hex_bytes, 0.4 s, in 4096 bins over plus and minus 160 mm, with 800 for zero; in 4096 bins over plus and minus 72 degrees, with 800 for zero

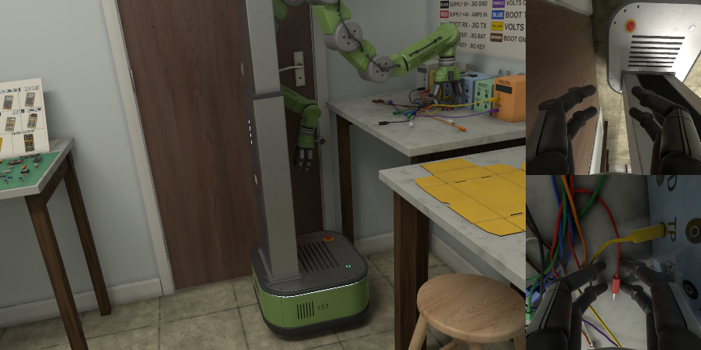R 646 440 1739, 0 100 0, 100 0 -2, 17, tips 19 -17 146, 18 17 146, -18 17 147, -18 -17 147. L 96 705 1959, -24 97 -5, 19 0 -98, 50, tips 18 33 146, 18 -33 146, -18 -33 146, -18 33 146. Base. Camera 1305, -4 35 94, 99 10 0

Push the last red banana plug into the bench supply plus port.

842824813800800800F3F8008517FF8007A38008007B58008008457FE80080080080080080099C800800800800800800800800800800800800800800800
